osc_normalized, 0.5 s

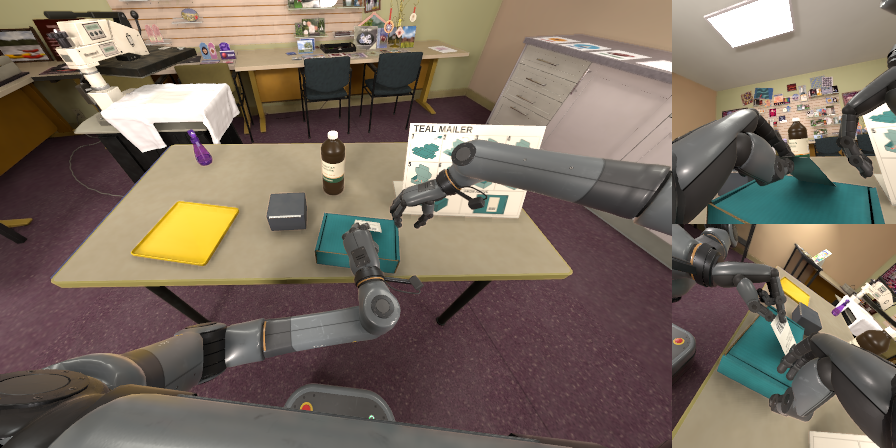R 565 -155 838, -4 1 -100, 13 99 0, 32, tips 17 23 123, 26 71 125, 6 71 125, -15 72 121. L 516 -32 853, 88 -6 -47, -43 -54 -73, 0, tips 17 -39 123, 24 -50 125, 6 -45 64, -14 -42 57. Base. Head 6 49. Camera 128 7 1309, 66 6 -75, 10 -100 0

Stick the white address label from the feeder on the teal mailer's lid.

[0.000, 0.000, 0.000, 0.000, 0.000, 0.000, 0.33, 0.000, 0.000, 0.000, 0.000, 0.000, 0.000, 0.000, 0.000, 0.000, 0.000, 0.000, 0.000, -0.103, 0.011, -0.206, 0.000, 0.000, 0.000, 1.00, 0.000, 0.000, 0.000, 0.000, 0.000, 0.000, 0.000, 0.000, 0.000, 0.000, 0.000, 0.000, 0.000, 0.000, 0.000, 0.000, 0.000]
